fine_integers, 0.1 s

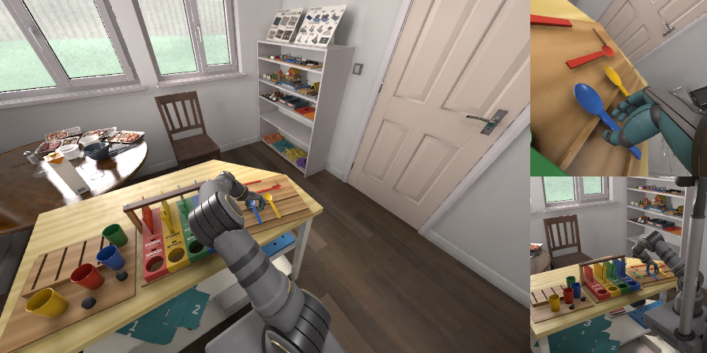R 492 -153 29, -9 2 -100, -21 -98 0, 25, tips 13 21 105, 18 59 106, 4 59 105. Base. Head -33 39. Camera 11 112 661, 65 -43 -63, -55 -83 0
49233,-15290,2861,-31138,3302,1403,2535,1275,2089,10454,1764,5854,10581,372,5915,10511,0,0,0,-5828,6868

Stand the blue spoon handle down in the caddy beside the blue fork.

49267,-15254,2784,-31143,3269,1396,2588,1278,2018,10451,1764,5871,10498,371,5886,10503,3,-12,0,-5828,6868
